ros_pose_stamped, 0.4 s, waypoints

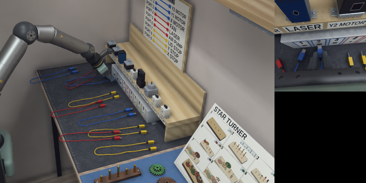R 339 -647 40, 4 -57 -82, -100 -8 0, 15. Camera -1267 -195 1025, 79 -30 -54, -33 -94 4
pose: {position: {x: 0.3395, y: -0.6467, z: 0.0399}, orientation: {x: 0.701, y: -0.648, z: 0.218, w: 0.203}}
gripper: {position: 0.0147}

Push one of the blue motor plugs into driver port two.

pose: {position: {x: 0.3417, y: -0.6723, z: 0.0395}, orientation: {x: 0.701, y: -0.647, z: 0.219, w: 0.203}}
gripper: {position: 0.0000}
